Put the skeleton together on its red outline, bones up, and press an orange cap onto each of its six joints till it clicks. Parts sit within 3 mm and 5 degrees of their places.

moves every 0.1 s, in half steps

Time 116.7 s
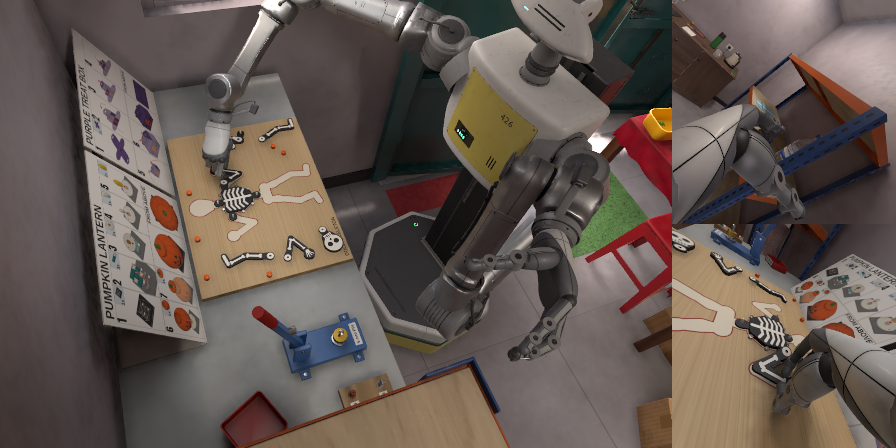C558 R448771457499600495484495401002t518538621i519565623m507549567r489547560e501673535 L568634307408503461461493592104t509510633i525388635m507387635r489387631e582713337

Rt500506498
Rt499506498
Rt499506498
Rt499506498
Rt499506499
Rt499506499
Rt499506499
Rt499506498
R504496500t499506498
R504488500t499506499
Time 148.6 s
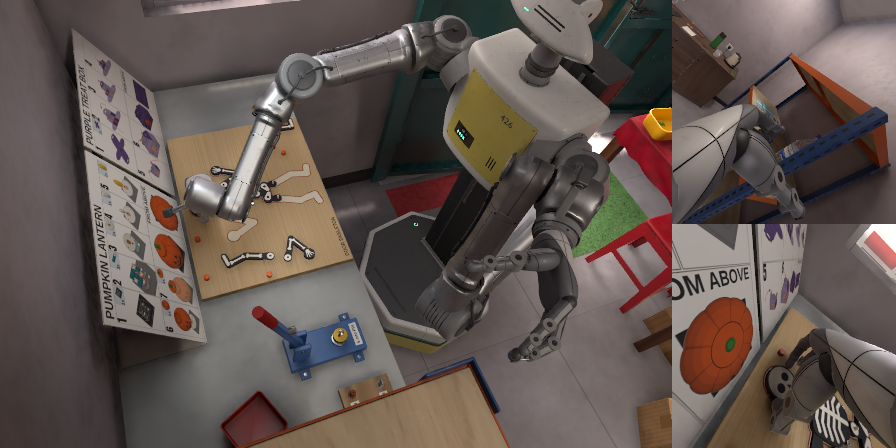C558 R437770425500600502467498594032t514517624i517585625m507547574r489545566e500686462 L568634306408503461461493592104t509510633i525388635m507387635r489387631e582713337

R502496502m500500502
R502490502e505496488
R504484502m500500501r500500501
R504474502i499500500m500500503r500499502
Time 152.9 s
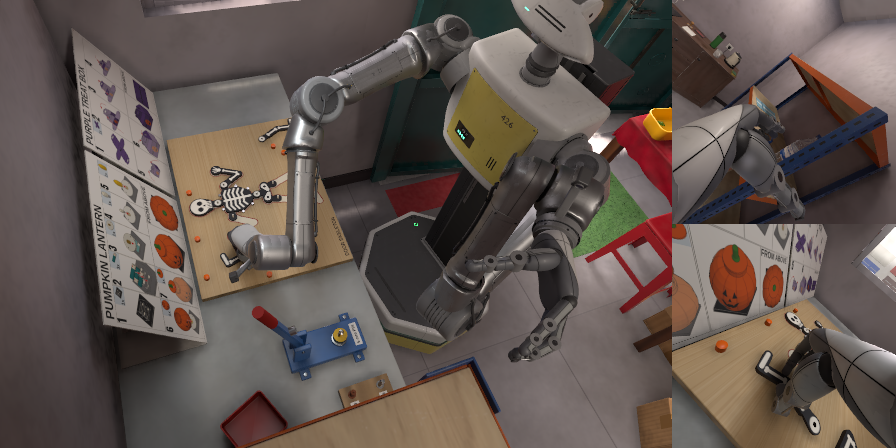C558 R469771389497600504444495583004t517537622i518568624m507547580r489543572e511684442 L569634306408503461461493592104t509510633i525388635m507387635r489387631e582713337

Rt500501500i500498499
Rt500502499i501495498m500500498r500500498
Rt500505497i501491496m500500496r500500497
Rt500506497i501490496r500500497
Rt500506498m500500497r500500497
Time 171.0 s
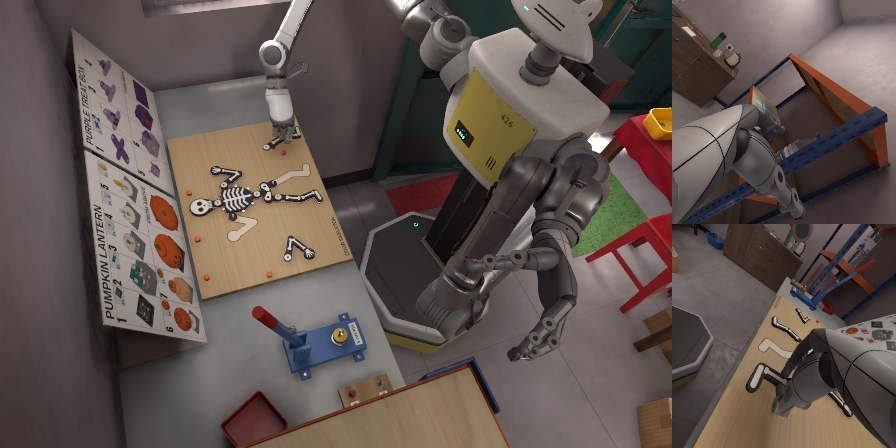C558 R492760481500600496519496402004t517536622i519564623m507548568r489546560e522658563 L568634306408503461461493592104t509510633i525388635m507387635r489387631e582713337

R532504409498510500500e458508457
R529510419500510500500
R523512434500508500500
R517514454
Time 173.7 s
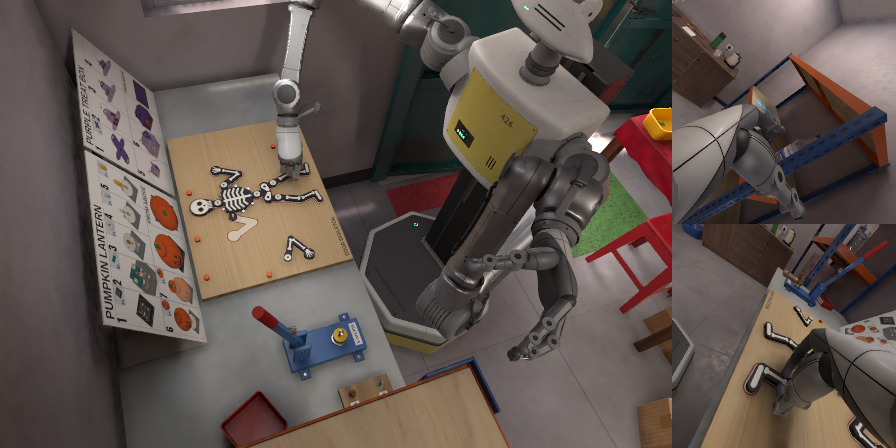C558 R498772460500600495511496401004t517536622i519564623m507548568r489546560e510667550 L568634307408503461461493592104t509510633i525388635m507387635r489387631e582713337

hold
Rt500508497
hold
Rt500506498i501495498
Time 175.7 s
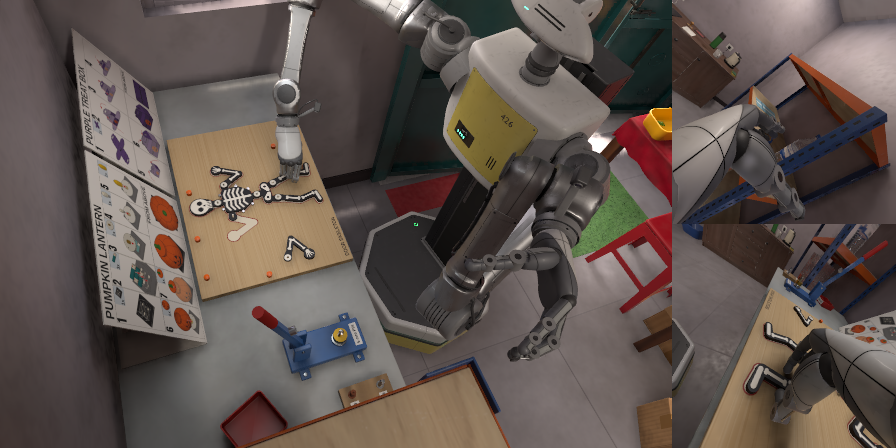C558 R498771460500600496511496401015t516529622i517573624m507547580r489543571e510667550 L568634307408503461461493592104t509510633i525388635m507387635r489387631e582713337

R502484500
R502476498t500500499
R504470498t500503500i500498500
R505464488500504500500t500503499i500497499
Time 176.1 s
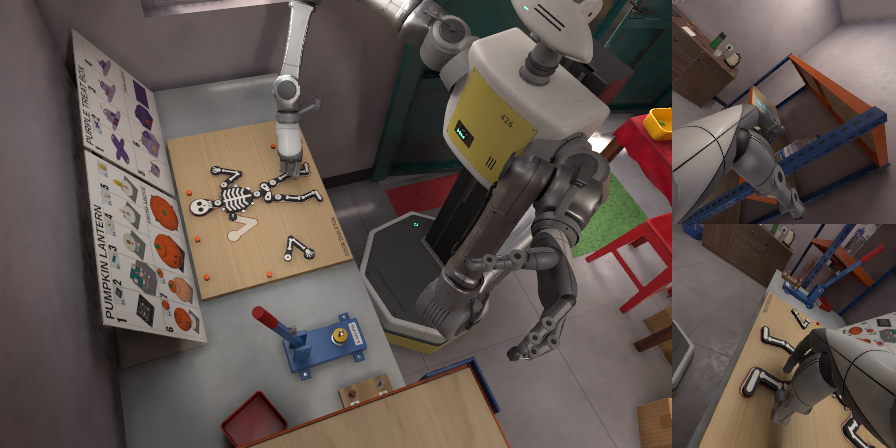C558 R498767460500600495511495401016t516528622i517573624m507547580r489543571e511664551 L568634307408503461461493592104t509510633i525388635m507387635r489387631e582713337

R507462473500510500500t500506499i501494498m500500497r500500498
R509466449500518500500t500501500i500499500m499500500r500500501
R514470425500526500500m500500501r500500501
R516478403500534500500i500503501m500500502r500500501
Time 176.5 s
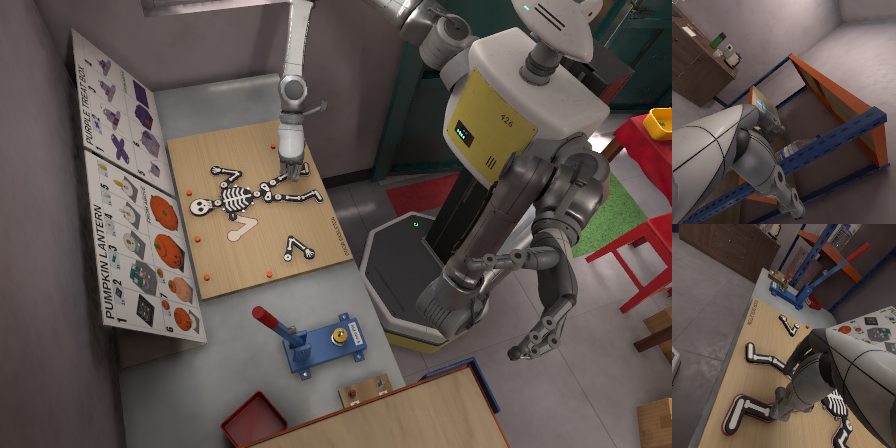C558 R500760450500600495498495400011t516531622i518570623m507547579r489543571e508656543 L568634307408503461461493592104t509510633i525388635m507387635r489387631e582713337

R519484391500538500500
R522490388500540500500
R522496388500540502500e463494371
R520504387500540502500e466524380
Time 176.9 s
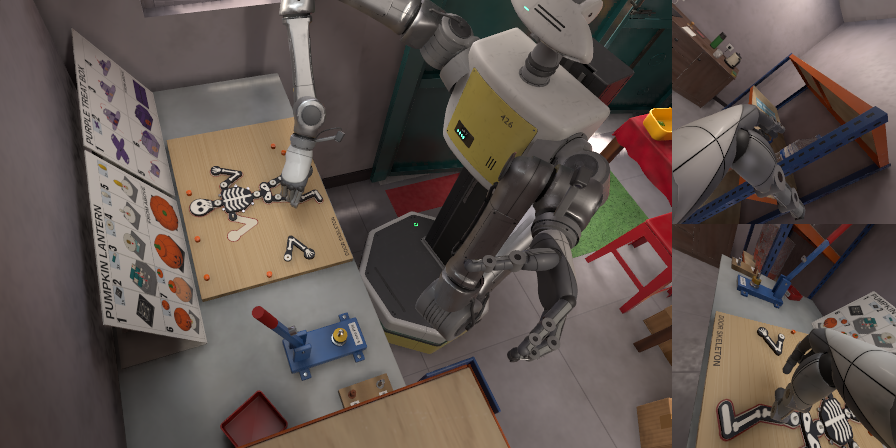C558 R503759426499600496469496405013t516530622i518572624m507547580r489543571e499651517 L568634306408503461461493592104t509510633i525388635m507387635r489387631e582713337

R520510389500540502500e472546384
R521516400500536502500e480550387
R517520413500532502500e489542392
R513518435498524502500e497532413
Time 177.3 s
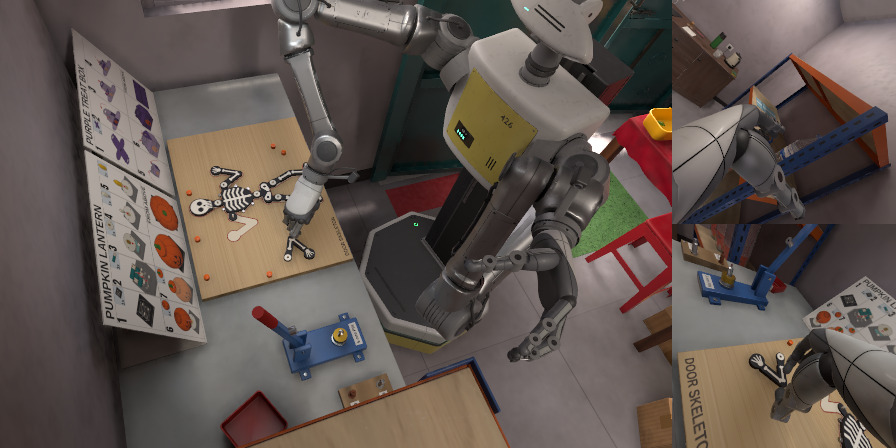C558 R507761407498600497448497415013t516530622i518572624m507547580r489543571e495658494 L568634306408503461461493592104t509510633i525388635m507387635r489387631e582713337

R511516455498516502500
R506510477498510502500
R505504490
R502500496
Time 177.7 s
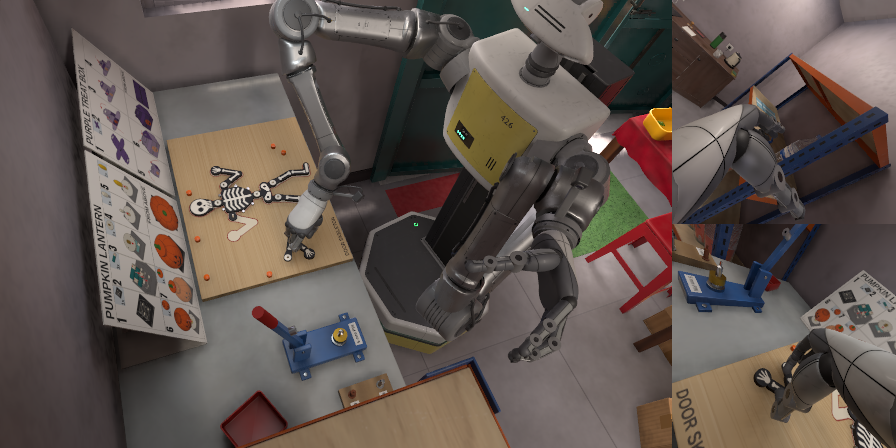C558 R508764399497600497439496421013t516530622i518572624m507547580r489543571e495662485 L568634306408503461461493592104t509510633i525388635m507387635r489387631e582713337

R500500500500500500500
hold
R502498502
hold
R502498500
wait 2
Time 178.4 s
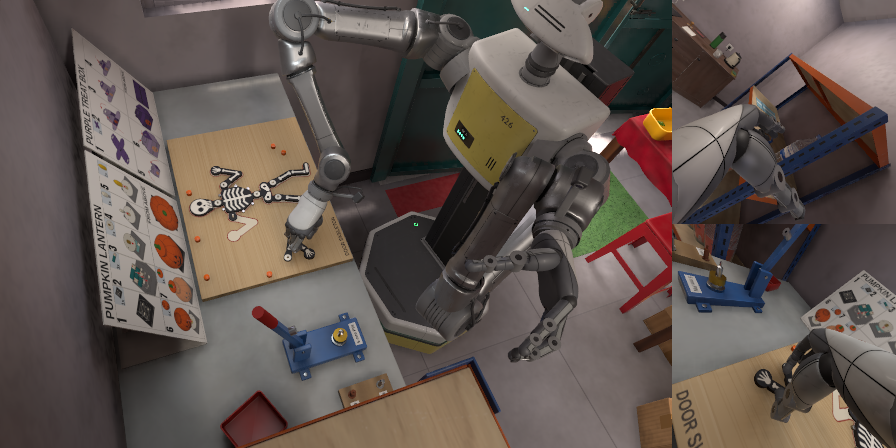C558 R508765398497600497439496421013t516530622i518572624m507547580r489543571e495662485 L568634306408503461461493592104t509510633i525388635m507387635r489387631e582713337

R500506502
R500514500500502500500
R500518500
R500520500
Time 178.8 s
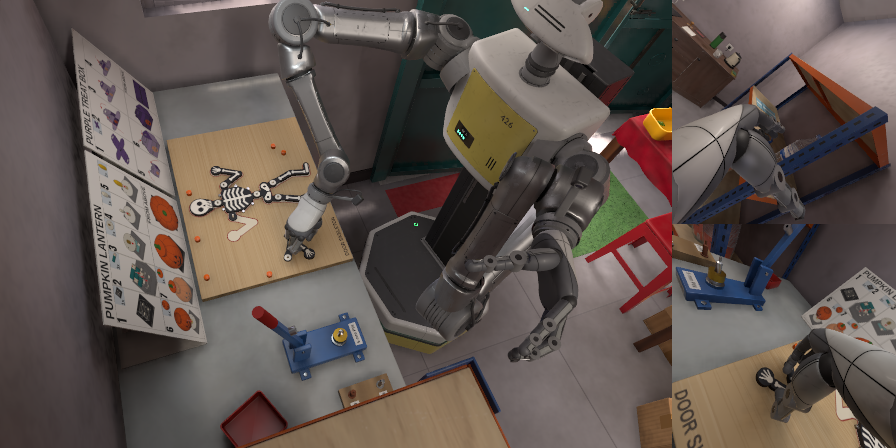C558 R508767398497600497438496422013t516530622i518572624m507547580r489543571e495664484 L568634306408503461461493592104t509510633i525388635m507387635r489387631e582713337

R502520502
R502520502
R502516502
R502512502
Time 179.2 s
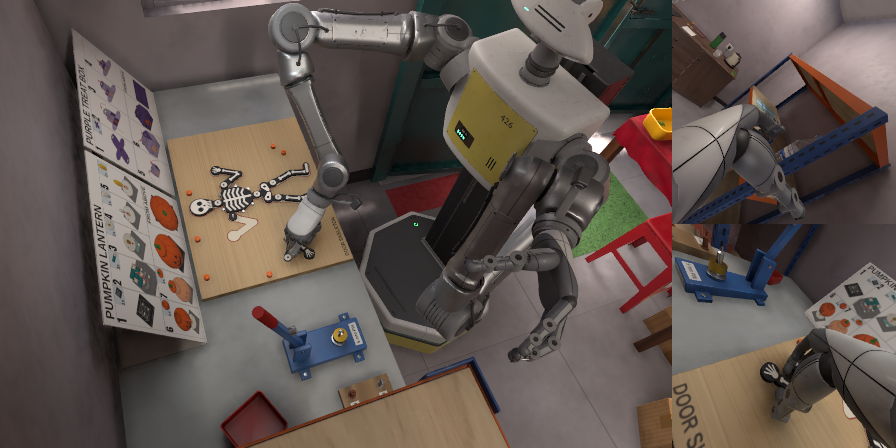C558 R508771398497600497438496422013t516530622i518572624m507547580r489543571e495669484 L568634306408503461461493592104t509510633i525388635m507387635r489387631e582713337

R502506500
hold
Ri499499500
Rt500503501i500497500
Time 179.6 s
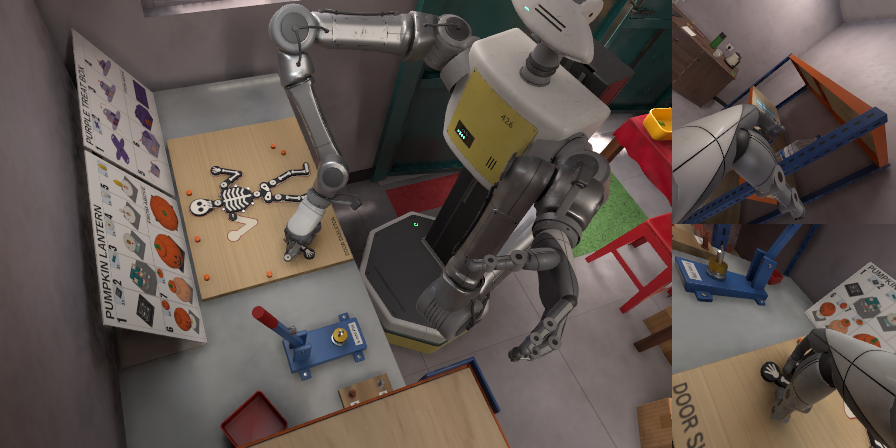C558 R508772398497600497438496422013t516530622i518572623m507547580r489543571e495669484 L569634306408503461461493592104t509510633i525388635m507387635r489387631e582713337

Rt500504501i500495501
hold
Rt501504500i501495500
Rt501505500i501494500
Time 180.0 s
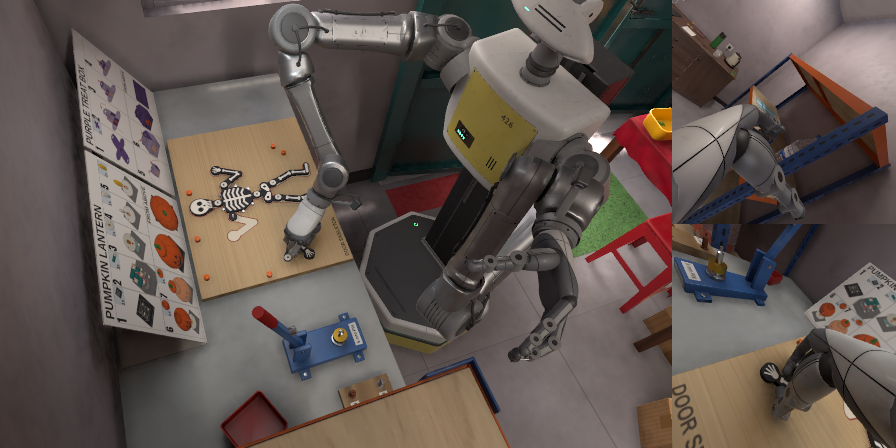C558 R508772398497600496438495422009t517532622i518569624m507547580r489543571e495669484 L568634306408503461461493592104t509510633i525388635m507387635r489387631e582713337

Rt501505500
Rt501505500i501494500
Rt501505500i501494500
Rt500501500i500498499
Rt500503499i501495498m500500499r500500499
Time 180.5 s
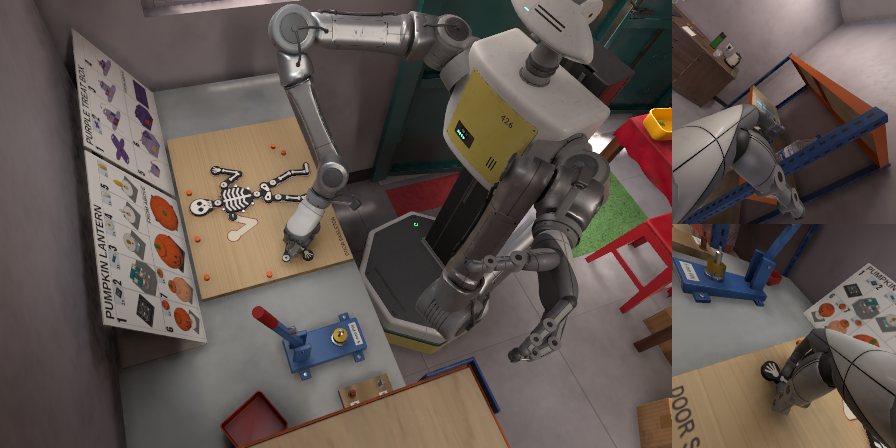C558 R507771398497600496438495422003t518538623i518567625m507547580r489543571e494669484 L568634306408503461461493592104t509510633i525388635m507387635r489387631e582713337

Rt500505497i501492496m500500496r500500497
Rt500506497i501490496
Rt500506498i501491497m500500496r500500497
Rt500506499m500500497r500500497
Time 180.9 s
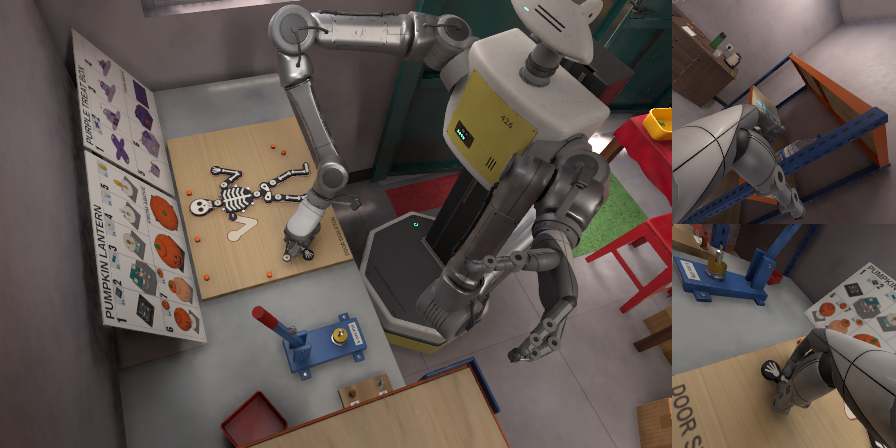C558 R507772398497600496438495422002t518538621i518566623m507547577r489544569e495669484 L568634306408503461461493592104t509510633i525388635m507387635r489387631e582713337

Rt500506499m500500497r500500497
Rt500506498m500500497r500500497
hold
R504500504t500506498m500500497r500501497e500496496
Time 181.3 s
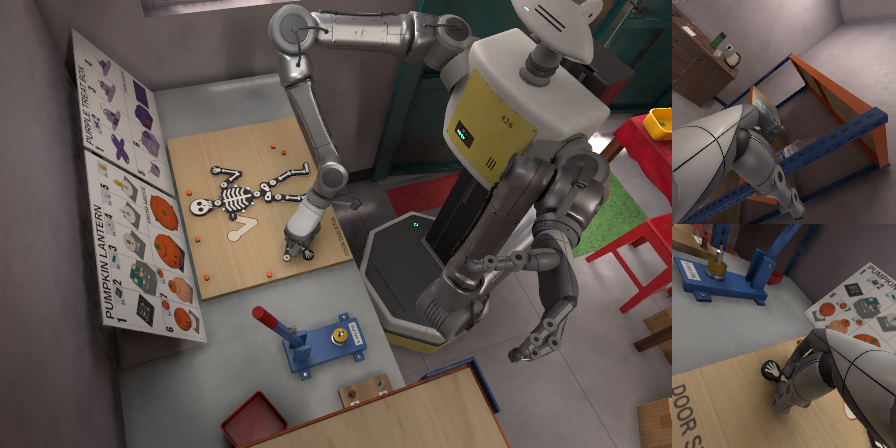C558 R508772398497600496438495422002t518539622i518566623m507547573r489544565e495669484 L568634306408503461461493592104t509510633i525388635m507387635r489387631e582713337

R504494504e503490492
R504484502t500506498m500500497r500501497
R502472500
R500466502500504500500t500507498m500501498r500501498
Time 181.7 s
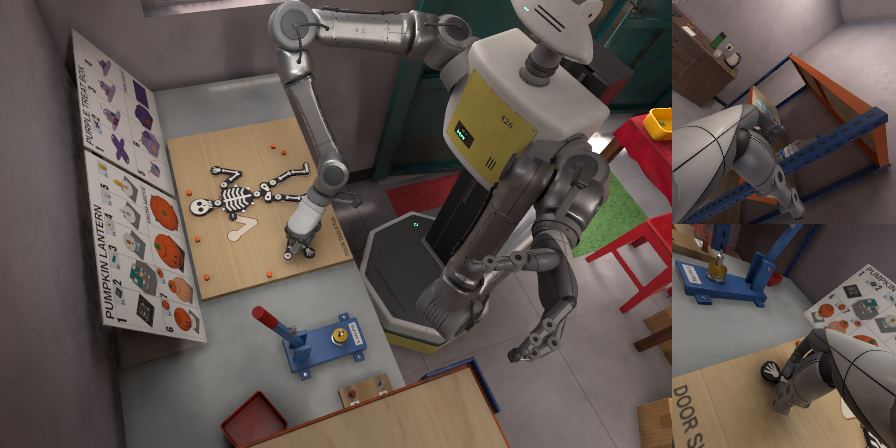C558 R508769398497600497438496422002t518538622i518565623m507547569r489545561e495666484 L568634306408503461461493592104t509510633i525388635m507387635r489387631e582713337

R494466503500510500500
R483468506500520500500
R471472509500534500500e505476490
R461476512500548500500e506480483
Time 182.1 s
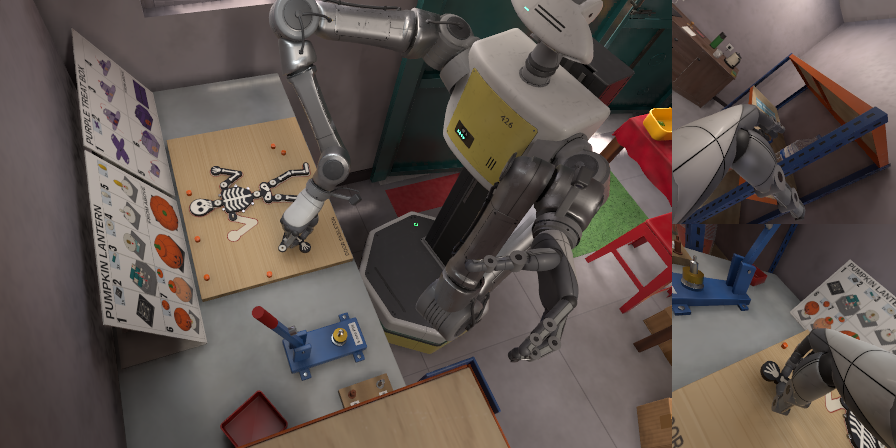C558 R505763399497600497430496429003t518538622i519565623m507548568r489546560e496661484 L568634306408503461461493592104t509510633i525388635m507387635r489387631e582713337

R454482513500556502500e507486475
R450488513502562502500e505494470
R448494515502562500500e505500468
R448498515502562500500e506502464
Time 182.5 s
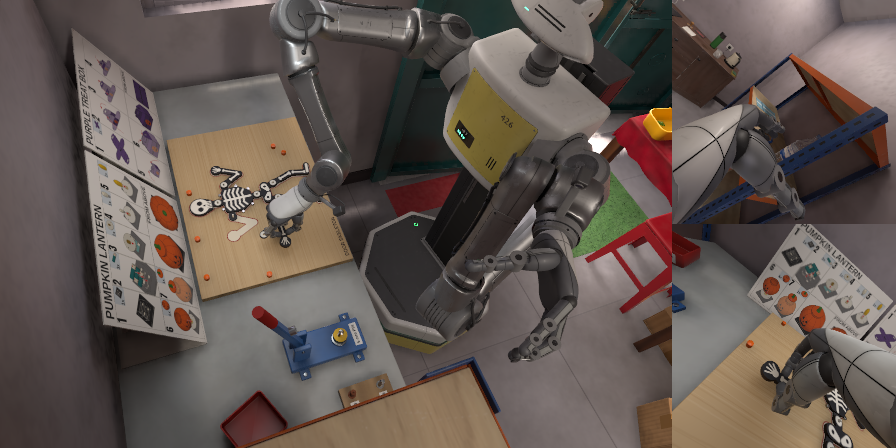C558 R493760402497600498405496469003t518538622i519565623m507548568r489546560e497658480 L568634306408503461461493592104t509510633i525388635m507387635r489387631e582713337

R448498515500564502500e506506464
R448500515500564502500e506512462
R448504515502564502500t500507497i501494497r500501500e506518462
R448506515502562502500e506522462
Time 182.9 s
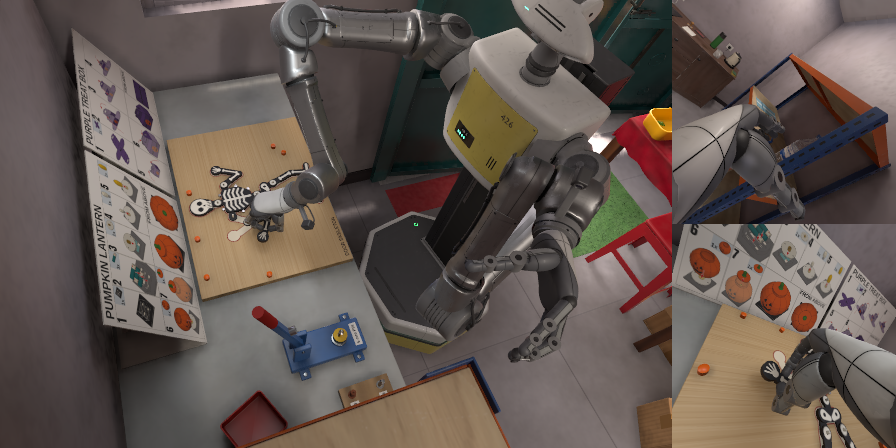C558 R482761405496600500401496515003t518538622i519565623m507548568r489546560e498660474 L568634306408503461461493592104t509510633i525388635m507387635r489387631e582713337

R448508515502562502500e506526462
R452510513502560500500e506528464
R457510512500554500500e506530466
R465510510500542502500
